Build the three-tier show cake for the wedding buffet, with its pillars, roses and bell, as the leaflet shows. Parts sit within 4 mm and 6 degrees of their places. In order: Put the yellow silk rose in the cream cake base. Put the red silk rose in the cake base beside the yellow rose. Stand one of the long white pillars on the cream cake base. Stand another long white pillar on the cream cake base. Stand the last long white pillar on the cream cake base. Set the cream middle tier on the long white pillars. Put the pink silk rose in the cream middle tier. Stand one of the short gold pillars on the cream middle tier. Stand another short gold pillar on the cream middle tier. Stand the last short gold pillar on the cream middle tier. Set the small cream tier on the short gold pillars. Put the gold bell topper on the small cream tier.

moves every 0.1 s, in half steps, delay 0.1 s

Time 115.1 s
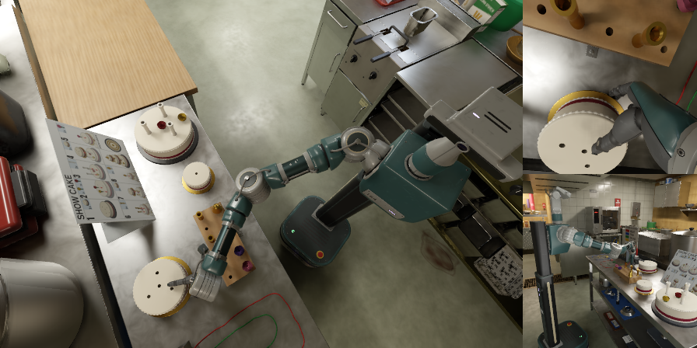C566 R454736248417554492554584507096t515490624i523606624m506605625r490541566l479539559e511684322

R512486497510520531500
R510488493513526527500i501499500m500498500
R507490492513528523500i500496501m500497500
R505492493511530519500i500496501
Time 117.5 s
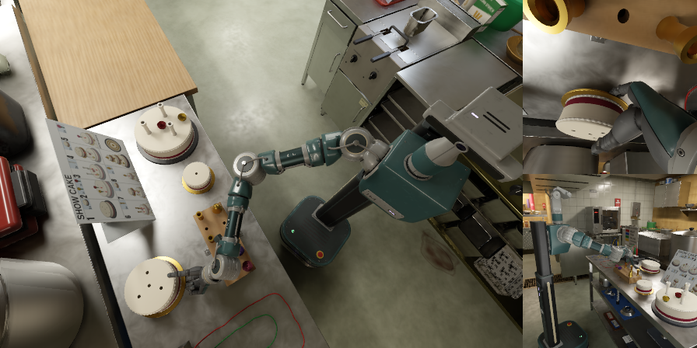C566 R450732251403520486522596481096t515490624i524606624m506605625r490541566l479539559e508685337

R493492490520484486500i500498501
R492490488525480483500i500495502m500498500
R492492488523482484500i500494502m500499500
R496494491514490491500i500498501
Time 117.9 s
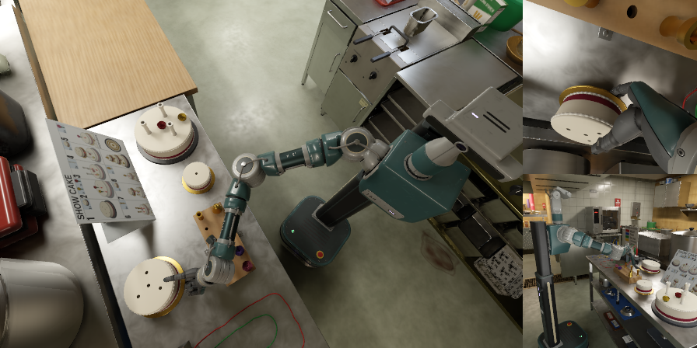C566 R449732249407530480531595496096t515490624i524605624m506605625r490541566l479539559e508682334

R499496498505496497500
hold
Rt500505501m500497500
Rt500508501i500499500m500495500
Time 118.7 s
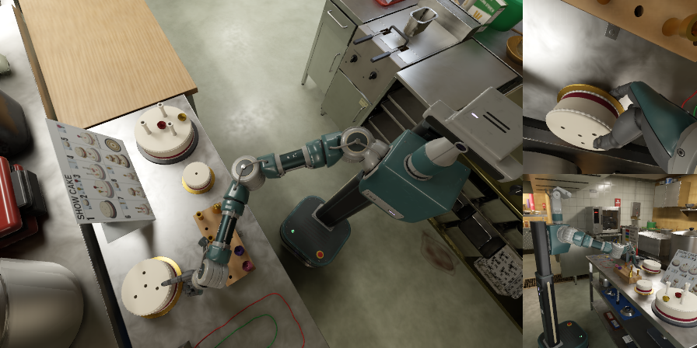C566 R448731248409535477535593503088t515499625i523604625m506599625r490541566l479539559e507681331

R504498500t500504500
Rt500504500i500501500m500501500
Rt500504500
Rt500504500
Rt500504500
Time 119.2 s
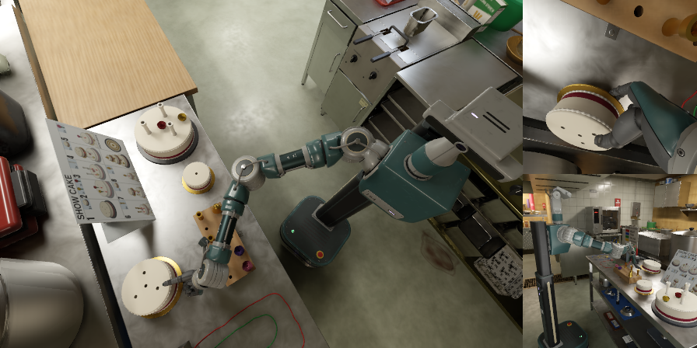C566 R448731248409535477535594503083t515505625i524605625m506600625r490541566l479539559e507681331

Rt500504500
Rt500504500
Rt500504500
Rt500504500
Rt500504500
Rt500504500
Rt500504500
hold
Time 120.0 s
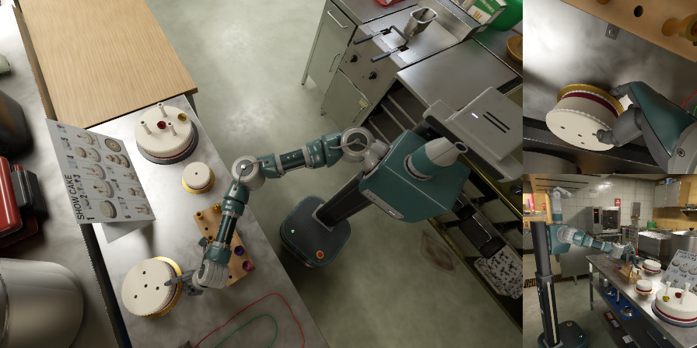C566 R448731248409535477535594503074t515513625i524605625m506600625r490541566l479539559e507681331

Rt500503500
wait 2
Rt499501500
R503498501
hold
Rt500496500
Rt501508499i500492503m500494501r500500499l500500499
Rt502520496i499486503m500487500r500500497l501500498
Rt502530492i499482504m500483500l501500497
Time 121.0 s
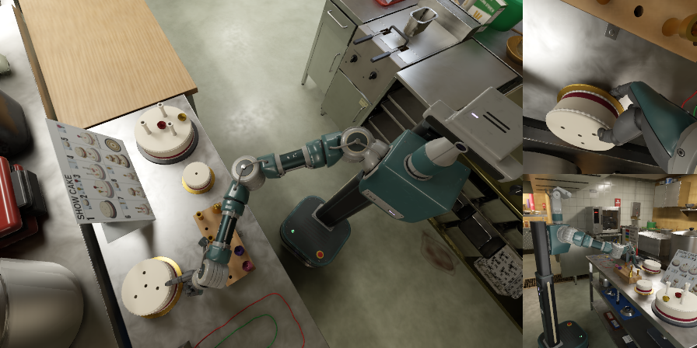C566 R448731248409535477535593503068t515518624i524602626m506599626r490541565l479539558e507681331

Rm500484499r500500497
Rt502529492i499483502m500482499r500500497l501500497
R504496500500500504500i499482502r500500497
R506496499500500509500r500500497l500501498
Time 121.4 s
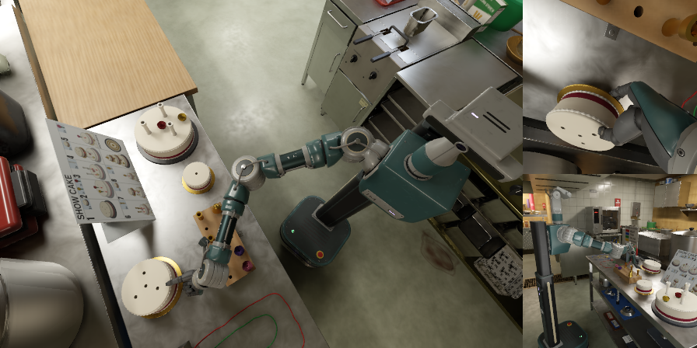C566 R448731248409535478535594503066t515518624i523600626m507598625r490540562l479539555e507681331

R507496501500500513500t503530491i499485502r500500497l500500498
R507492501502500517500
R507490501501500520500t502530491m499483499r500501497l500501498
R508492498501500520500
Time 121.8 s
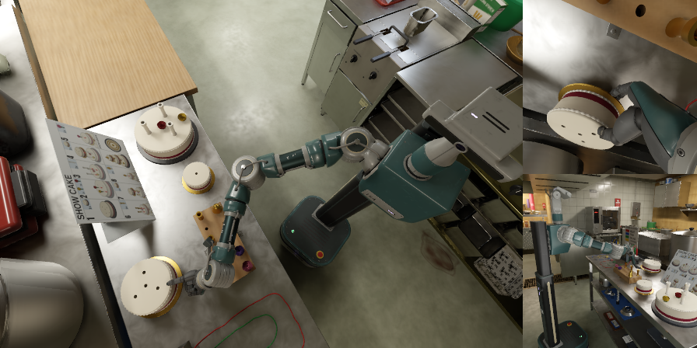C566 R449730248406524478524597504065t516518624i523599626m506597625r490540558l479539553e508682332

R506496499501500515500
R504494500501500511500
R505494502500500509500i500485502r499501499l500501499
hold
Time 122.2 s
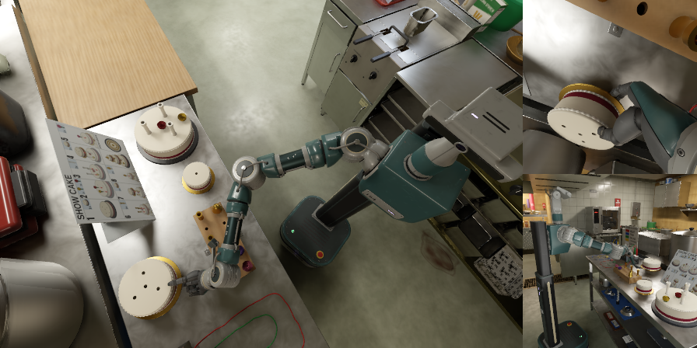C566 R449729248404517478516599504065t516518624i523599626m506597625r490541557l479541552e508682332

R503498501
hold
R504496503
R510486511
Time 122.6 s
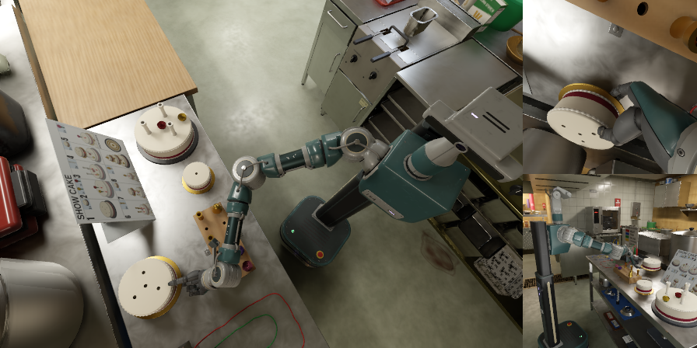C566 R449729248404517478516599504065t516518624i523599625m506597625r490542556l478541551e508683332

R518476523499502503500t500530491r500501499
R525464533499504503500
R529456542501504502500
R535446550502504504500
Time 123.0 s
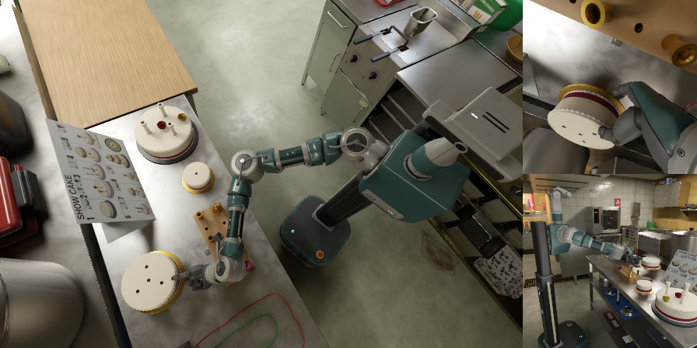C566 R453724253404517479516599504065t515519624i523599625m506597625r490543556l478541551e507681337

R539442557500506504500
R540438561499506503500
R541438562501506502500
R538440566501506502500
